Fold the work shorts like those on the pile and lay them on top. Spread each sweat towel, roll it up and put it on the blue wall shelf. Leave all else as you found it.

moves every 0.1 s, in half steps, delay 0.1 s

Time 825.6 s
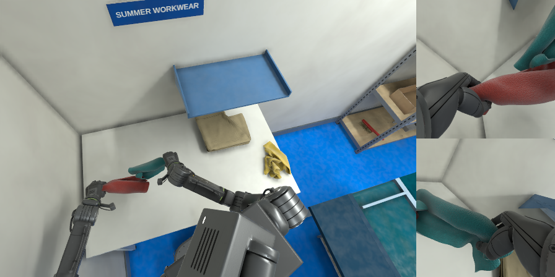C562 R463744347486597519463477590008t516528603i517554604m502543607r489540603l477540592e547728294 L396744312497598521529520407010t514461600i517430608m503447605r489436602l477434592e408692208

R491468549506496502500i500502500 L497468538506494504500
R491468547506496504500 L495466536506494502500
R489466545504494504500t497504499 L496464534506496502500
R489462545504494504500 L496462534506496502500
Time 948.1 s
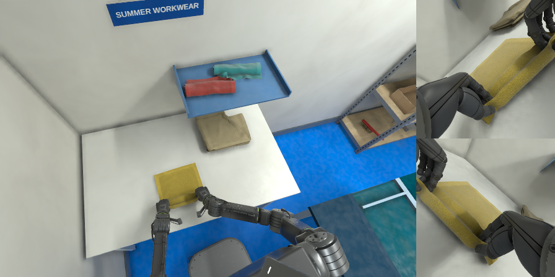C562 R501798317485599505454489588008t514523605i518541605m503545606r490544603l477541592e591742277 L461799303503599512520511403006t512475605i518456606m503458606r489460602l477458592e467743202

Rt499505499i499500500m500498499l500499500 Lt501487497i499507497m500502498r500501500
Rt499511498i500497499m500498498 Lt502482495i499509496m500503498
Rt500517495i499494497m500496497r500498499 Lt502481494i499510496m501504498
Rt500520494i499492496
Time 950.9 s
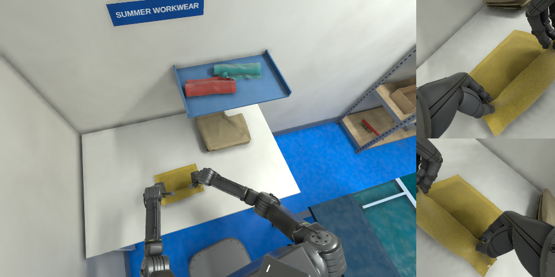C562 R496794332497594466459529586003t513525605i516540605m503542606r490538602l477540592e573731291 L456793318515595474520471407002t512474606i517459605m502459606r489462602l477460592e463734235

hold
hold
R502500500 L502500498
hold
hold
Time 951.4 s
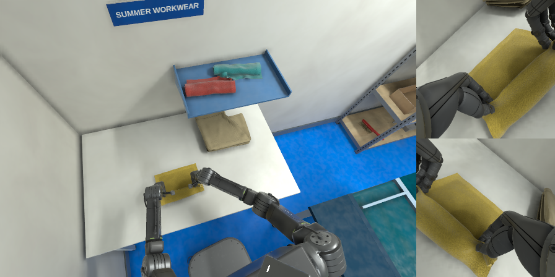C562 R495795333496594467459529587003t513525605i516540605m503542606r490538602l477540592e572731291 L456795319515595474521471406002t512474606i517459605m502459606r489462602l477460592e464734235

R500496504502500500500t501518494i501492497m500496498r500501500l499501500 L500498504t503480493i500509496m501505498r500499500l499499500
R499496508504500500500t500508498i501503501m500506500r499509501l497510502 L499496508502500502500t502491497i501498500m501495500r499492501l498493501
R497494508506500502500t499494500i501519502m500519501r498522501l498520502 L499494512504500502500t501507499i501482501m500482500r498477502l498478501
R497496508506498502500t499487499i500523501m500521500r500527501l500524500 L499494510506500502500t500514499i500478501m501479500r500474500l500477500
R498496506506498502500t499484499i500523498m500515499r500518499 L499496510506500502500t500517499i499479499m501484499r500482499l502481499
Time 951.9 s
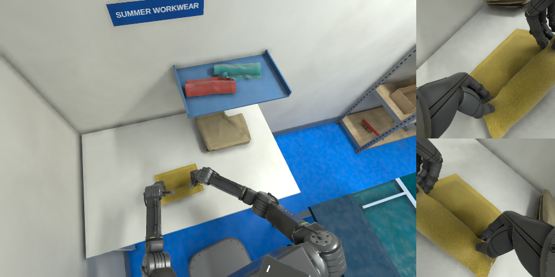C562 R495794334496595469459527587016t513524605i517551607m503554606r488553603l474554594e572731292 L455795321514596475521473406014t513475605i518449606m503448606r488447604l475446594e464733236

R499498508506500502500t500490500i500512498m500510499r501509499 L499496508506500502500t500510500m500489500r502491498
R499498508506500502500t500497500m500505499r501503499l502505499 L501496508506500502500m500494500r501496499l501495499
R497498508506500502500 L501496508506500504500i500499500
R497496508506500502500 L501498508506500504500
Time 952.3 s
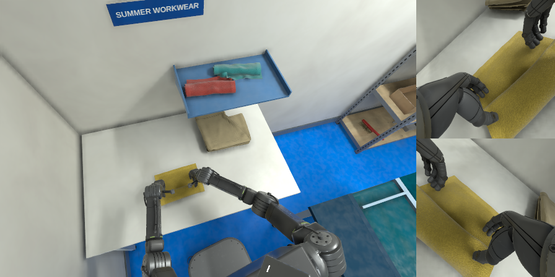C562 R494794336496596472458524588043t513511605i518567605m503567605r489567602l477568592e571730292 L455794322513597478521476405042t512488605i517433605m503434606r490433602l477432592e464733237

R497496508506500502500 L499498510506500502500l500499500
R497496508506500502500 L499498510506500502500
R497498508506500502500 L499498510506500502500
R499498508506500502500 L499498508506500504500
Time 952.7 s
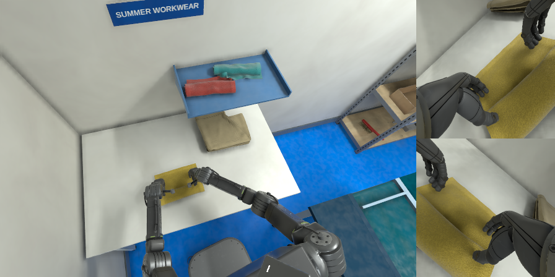C562 R493794338495597475458520588042t513512605i518567605m503567605r490567602l477569592e570730292 L454794324512598482521479404043t512488605i518433605m503433606r490433602l477431592e464733237

R498498506506500502500 L498498506506500504500
R500498504506498502500 L500498504506500502500
R500498504506498502500e500496506 L500498504506500502500
Re500496506
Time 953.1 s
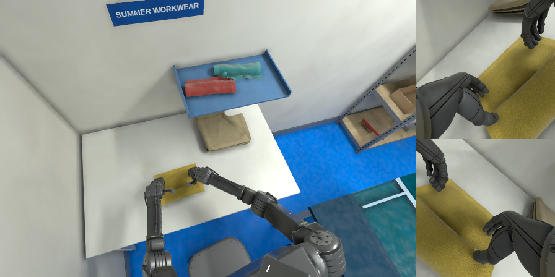C562 R493794339494597478458517589042t513512605i518567605m503567605r490567602l477569592e571730292 L454794326511598485521483404043t512488605i518433605m503433606r490433602l477431592e464733237

hold
hold
R502500498
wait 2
R504490496504500500500 L502490496502502502500
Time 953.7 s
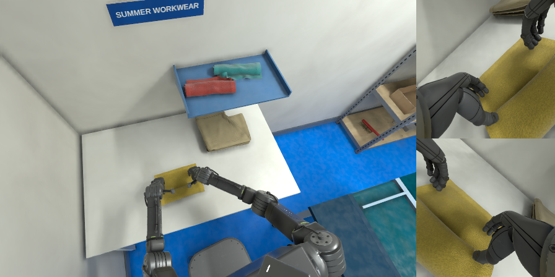C562 R493794340494598480457516589042t513512605i518567605m503567605r490567602l477569592e571730293 L454794326510598486521484404043t512488605i518433605m503433606r490433602l477431592e464733237

R506482494506498500500 L503482492504502504500
R511476487510494499500 L505476484508502503500
R515474479512492499500 L508474473510504505500
R518480469510494499500 L511480463
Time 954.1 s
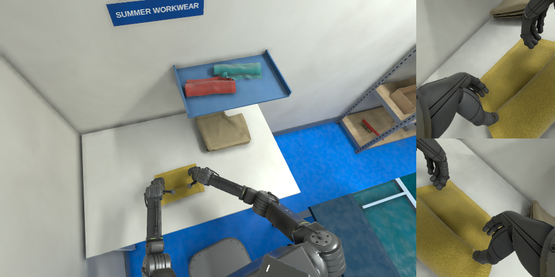C562 R494792339495598483456513589042t513512605i518567605m503567605r490567602l477569592e575731292 L454792325509599489521487403043t512488605i518433605m503433606r490433602l477431592e463735232

R521488460506498502500 L513488457506502502500
R521494456 L515496453
R521498454502500502500 L515498453502500500500
R519498455 L515498453502500502500
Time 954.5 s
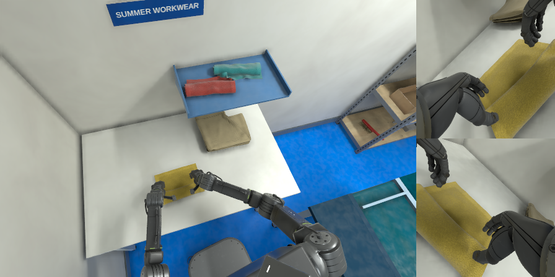C562 R497790333495599487454509588042t513512605i518567605m503567605r490567602l477569592e581735289 L456790318507599493520491402043t512488605i518433605m503433606r490433602l477431592e462738223

R517500455502500502500 L515500453e492508450
R517504457506500504500 L515502455506500502500
R515510461510500503500 L513510457510500501500
R512522471512500505500 L510522467512500501500
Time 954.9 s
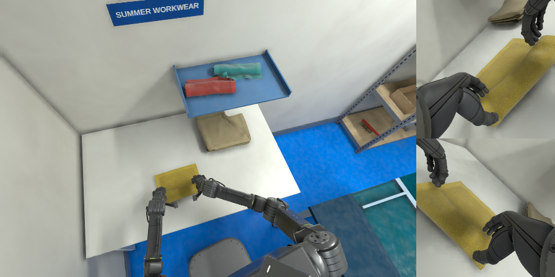C562 R499790326493599490454506589042t513512605i518567605m503567605r490567602l477569592e586738286 L458790311506600495520494402043t512488605i518433605m503433606r490433602l477431592e462740214

R507534481515500507500e515512481 L507534479516500503500
R505540490519500511500e513512479 L505540488520500505500
R504540494521500513500 L503540492525500506500
R504532494521500513500 L504530494524500504500
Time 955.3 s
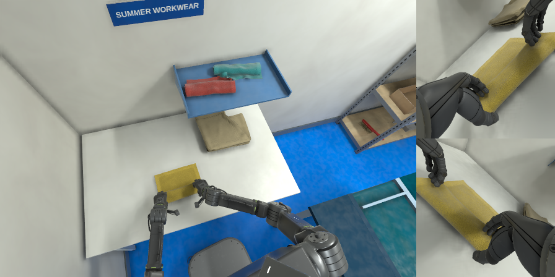C562 R500796323489599499454496589042t513512605i518567605m503567605r490567602l477569592e588740282 L459796308504600505520504402043t512488605i518433605m503433606r490432602l477431592e464741208

R504522494519500511500 L502522494522500504500
R504512494513500507500 L502512496
Rm500500501 L502506498508500501500
Ri500499501
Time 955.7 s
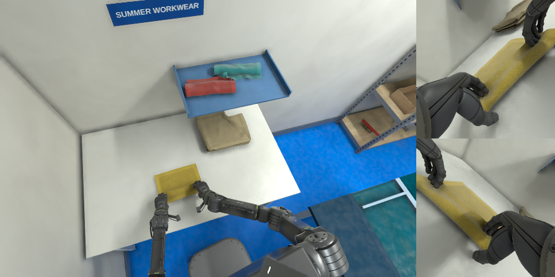C562 R500799323483598509455485588043t513512605i518568605m503567605r490568602l477569592e590742279 L459799308502599516520515403043t512488605i518433605m503433605r490432602l477431592e466742205

hold
Rm500499500
Ri500498500
hold
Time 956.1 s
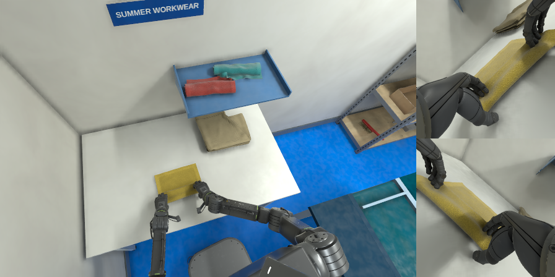C562 R500799323483598509455484588043t513512605i518567606m503567605r490568602l477569592e590742278 L459799308502598517520516403043t512488605i518433605m503433605r490432602l477431592e466743205

R500502502t500505500i500494499m500495500r500495500l500496500 L500502502t500495500i500505500m500505500r500505500l500504500
R498502506 L500500506
R497500508t500505500m500495500r500495500 L499500510t500495500i500505500m500505500r500505500l500504500
R497500508t500504500i500495500m500495500r500495500l500497500 L501500510t500495500i500505500m500505500r500505500l500504500
R499500508t500504500i500496500m500495500r500495500l500497500 L501498508t500495500i500505500m500505500r500505500l500504500
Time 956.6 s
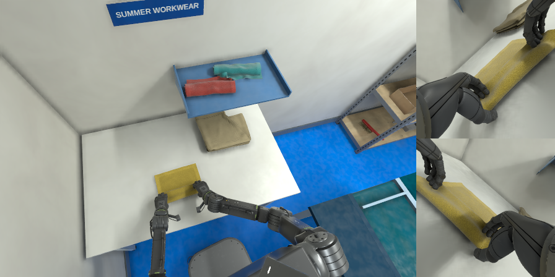C562 R500799324483598509455484588031t513517605i518562605m503561605r490562602l477564592e589742279 L459799309502598517520516403031t513483605i518439605m503439605r490439602l477436592e466742206

R499500508t500504500i500496500m500495500r500495500l500497500 L501498508t500496500i500505500m500505500r500505500l500504500
R499500508t500504500i500496500m500496500r500495500l500496500 L501500508t500495500i500505500m500505500r500505500l500505500
R498500506t500505500i500496500m500496500r500495500l500496500 L501500508t500495500i500505500m500505500r500505500l500505500
R498500506t500505500i500496501m500496501r500495500l500496500 L500500506t500495500i500505500m500504500r500505500l500505500
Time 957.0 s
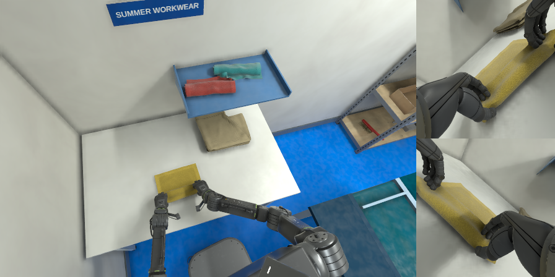C562 R499798325483598509455484588021t513522605i518556605m503556605r490556602l477560592e588741280 L458799311502599517520516403020t513478605i518445605m503445605r490445602l477442592e466742208

R498500506t500505500i500496501m500496501r500495500l500496500 L500498506t500495500i500505500m500505500r500505500l500506500
R498502506t500505500i500495500m500495500r500495500l500495500 L500498506t500493499i500506500m500505500r500505500l500506500
Rt499505500i500493500m500495500r500495500l500495500 Lt500492499i500506500m500505500r500505500l500506500
R500502504t499506500i500493500m500495500r500495500l500494500 Lt499497499i500507499m500506500r500505500l501506500
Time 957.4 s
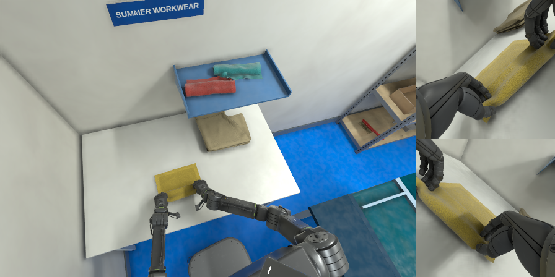C562 R498798326483598509455484588012t513526605i518551606m503551605r490551602l477554592e587741280 L458798311502599517520516403014t514476605i518449606m503449606r489450602l476449592e466742209

Rt500507500i500493500m500495500r500495500l500494500 Li500509499m500506500r500506500l501506500
Rt500509499i500491499m500494500r500494500l500494500 Li500509499m500506499r500506500l500506500
Rt500505499i500491498m500494500r500494500l500494500 L500502500i500509498m500507499r500506499l500506500
Ri500495498m500493499r500494499l500494500 Li499504498m500507499r500507499l500505500
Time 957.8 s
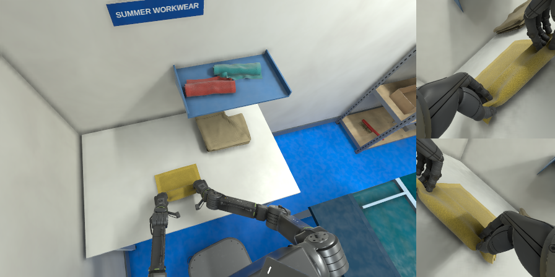C562 R498798327483598509455484588007t513527606i518546607m503547607r489546603l477547592e587741280 L458798312502599517520516403013t513479605i518454607m503453606r489456603l476457592e466742209

R504504498500500498500m500492499r500493499l500494500 Li499503499m500507499
Rt500508498i499497499m500494499r500494499l500495499 Lt500493499i499504499m500502499
Rt500514496i499493498m501497497 Lt500487497i499508498m501503498
Rt501520494i499490497m501496497 Lt501481495i499511496m501505497
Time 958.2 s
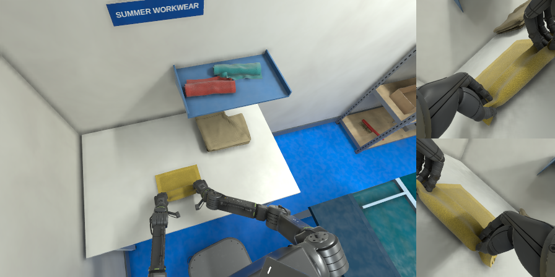C562 R498798326483598509454484587005t513526606i518545606m503544607r489540603l477540591e587741280 L458798312502599517520516403011t513478605i518455606m503455606r489460602l477460592e466742209

Rt501523492i499488495m501494496 Lt501479494i499512495m501506497
hold
Rt501522492
hold
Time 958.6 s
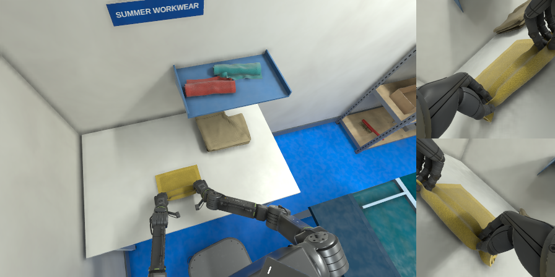C562 R498798326484598509454484588003t513528606i519545606m503544606r489540603l477540591e587741280 L458798312502599517520516403004t514473604i517455606m504457605r489461602l477460592e466742209

Ri497489496m500494497 Lm500505498
R502500502496502498500 L500498500494500500500i499512496
R502494504490502495500 L498490504488500499500
R501486510483504491500 L497482508480498495500t501484495
R499478514477504488500 L495476514473498494500i500512496m500505498
R497474516471504486500 L495470518467496492500t501483494
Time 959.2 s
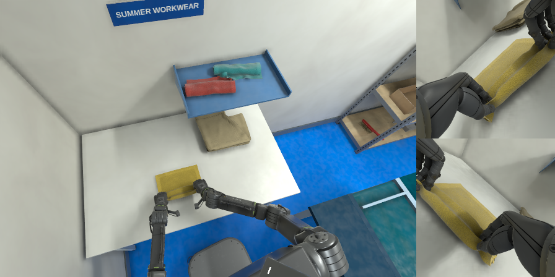C562 R498796327486599504455490589003t512529606i517544606m503544606r489540602l477540591e585739283 L458797312503599510520509402003t513473605i516456606m504458605r489462602l477460592e464741213

R495472518469504486500 L496470522467498492500t501482494i500512495m500505498
R493472521471502490500 L494470525469498492500
R492474525473502492500 L492472529473500492500
R492478529473502494500 L490478531475500492500m501505498
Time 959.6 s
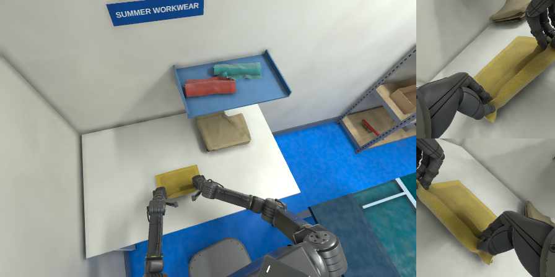C562 R497792330493599488457508590003t512529606i517544606m503544606r489539602l477540591e580735288 L457792316508599492522491403003t513474605i518457606m503459605r489462602l477460592e462738223

R490482533476502496500 L488482535477500492500
R490486535478502498500 L488488535481500493500
R490492535482500497500 L489492537484500495500
R488498535484500497500 L488498535486500495500
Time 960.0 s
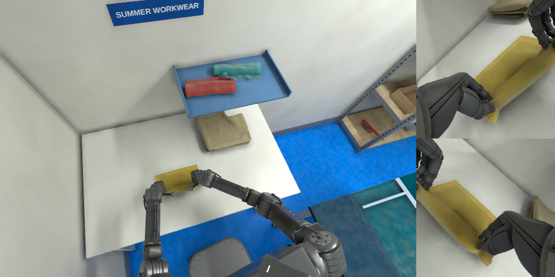C562 R496790335496596474458522588003t512528606i517544606m503543605r489539602l477540591e574731293 L455790321513597480521478405003t513474605i518457606m503459606r489462602l477460592e462733235

R490502533488500499500 L488502535488500497500
R490508531492502499500 L490508533
R492514529 L492514531
R493518521498500500500 L494516523
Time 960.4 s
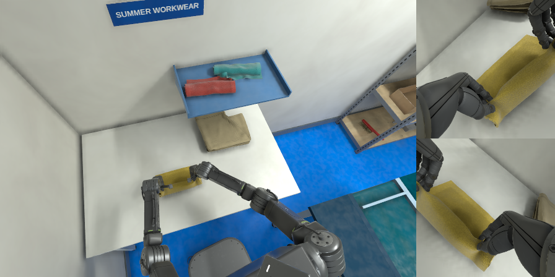C562 R493791341497594467459529586002t512528606i517544606m503543605r489539602l477540591e567726295 L453791327515595474520471406003t513474605i518457606m504459606r489462602l477460592e463727245

R497516514 L495514516
R500510506 L499510508
hold
hold
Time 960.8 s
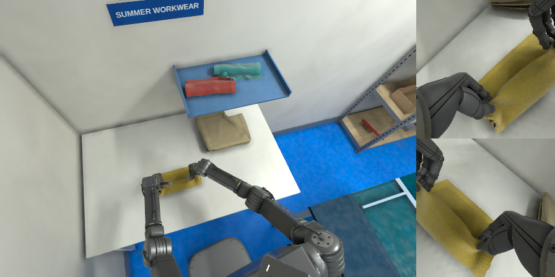C562 R493793343497594466459529586002t512528606i517544606m503543605r489539602l477540591e564724296 L452793330515595473520471407003t513474605i518457606m504459606r489462602l477460592e465725249

hold
hold
R500498502502500500500t502520493i500491496m501496498r500501500l500501501 L500498502502498500500t501483495i499510496m500503498r500499501l500499500
R496496506504500502500t502508497i501501500m500506500r499509501l497509502 L499496508504500500500t500493498i500499500m500493500r499491502l498492501
R497496510506500502500t501492499i501516500m500513500r498522501l498520502 L499496510504500502500t499507500i500484501m500480501r499477502l498481501
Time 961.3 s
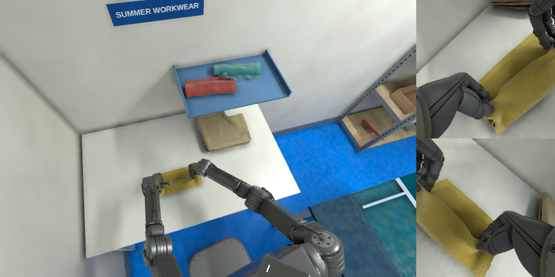C562 R492794344496594467459528587003t512529605i517545606m503545605r489541602l476542592e563724296 L452794331515596474521472406004t513473605i518456606m503457606r489459603l476458592e465725250

R497496508506500502500t500483499i500520500m500522500r499526501l500524500 L499496510506500502500t499515500i499479500m500477500r500476501l500476500
R499498508506500502500t500480499i500521498r500517499l502518499 L501496508506500504500t500517500i499479499m500483499r501485499
R499496508506500502500t500488500i500511499r502509499 L500498506506500502500t500510500i499488499m500491499r501492498l501491499
R499496508506500502500t500496500l501505499 L500498506506500502500i500496499r501495498l501495499
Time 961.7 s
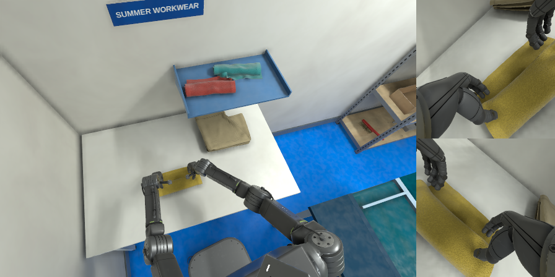C562 R491793346496595471458525587042t513512604i518567605m503566606r488565603l476566593e562723296 L451793333513597478521475405041t513488605i517433606m503435605r489437603l476434593e465724250

R499496508506500502500l501503499 L498496506506500502500
R498496506506500502500i500499500 L499496508506500504500
R498498506506500502500e493488509 L501496508506500504500t500499500
R498498506506500502500e493486511 L501498508
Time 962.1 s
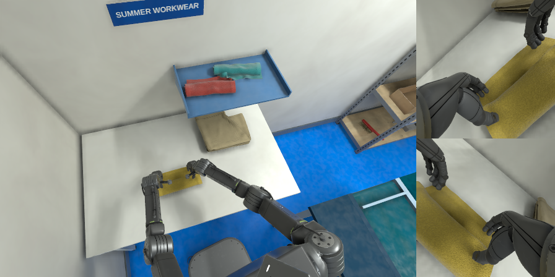C562 R491793347495596474458522588043t513511605i518567605m503567605r489567602l477569592e562722296 L451793335512597481521478405043t512489605i518433605m503433605r490433602l477432592e466724251

R499498508506500502500e491484511 L501496508506500502500
R499496508506500502500 L499498508506500502500
R499496508508500501500 L498498506506500502500
L500498506506500504500
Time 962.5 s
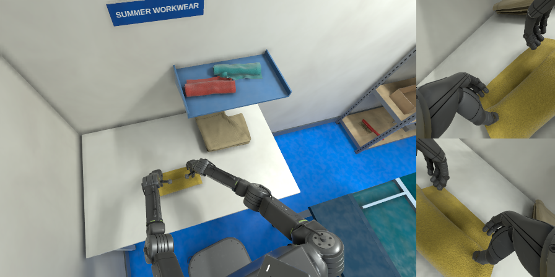C562 R490793349494597477458518589043t513511605i518567605m503567605r489567602l477569592e561721298 L450793337512598484521482404042t513488605i518433605m503433605r490433602l477432592e466724252

R500498502506498502500 L500498504506500504500
hold
L502498498
R504498498502500500500
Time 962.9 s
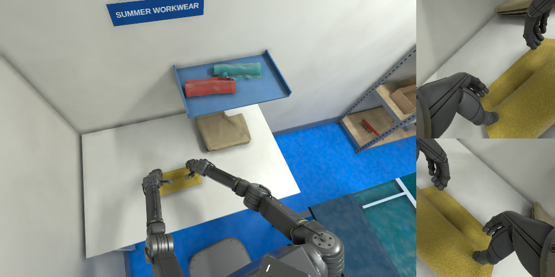C562 R490793350494598480457516589043t513511605i518567605m503567605r489567602l477569592e561721297 L450793337510599486521484404042t513488605i518433605m503433605r490433602l477432592e466724251

hold
hold
hold
R502498498
hold
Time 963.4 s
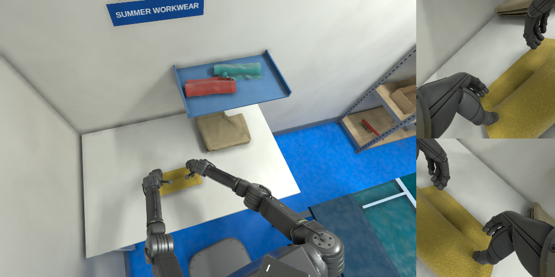C562 R490793350494598480457515589043t513511605i518567605m503567605r489567602l477569592e561721297 L450793337510599486521485404042t513488605i518433605m503433605r490433602l477432592e466724251

L502496496
hold
hold
hold
L504498496
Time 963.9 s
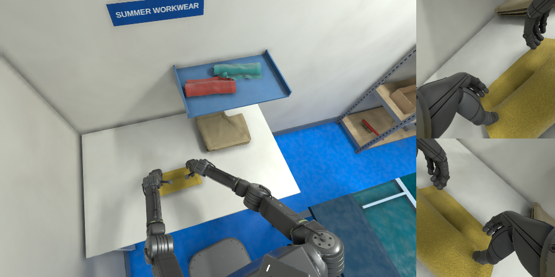C562 R490793350494598480457515589043t513511605i518567605m503567605r489567602l477569592e561721297 L450793337510599486521485404042t513488605i518433605m503433605r490433602l477432592e466724251

R506498496 L504498494 B501500500
R507498491 L505498490 B503500500
R509498485 L509496485 B506500500
R511498481 L511498481 B509500500
R512498477 L512498477 B511500500
